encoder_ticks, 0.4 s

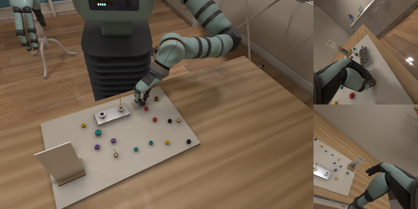R joints 106 78 -64 129 -130 105 -136, 435 -170 1135, 0 0 -100, 100 0 0, 81, tips 13 -10 103, 18 89 104, 3 90 105. L joints 49 50 -45 121 79 -78 37, 439 84 884, 0 -1 -100, -57 82 0, 4, tips 13 -30 105, 20 -45 105, 6 -47 105. Torso joints 229. Camera 895 31 1401, -63 14 -76, 13 99 8
3259,2935,1314,3518,570,3247,498,81,13,-10,103,18,89,104,3,90,105,2605,2615,1534,3423,2949,1155,2467,4,13,-30,105,20,-45,105,6,-47,105,229

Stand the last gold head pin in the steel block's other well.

3258,2935,1314,3518,570,3247,498,81,13,-10,103,18,89,104,3,90,105,2635,2615,1531,3440,2968,1129,2508,0,13,-34,104,19,-44,104,5,-45,105,229
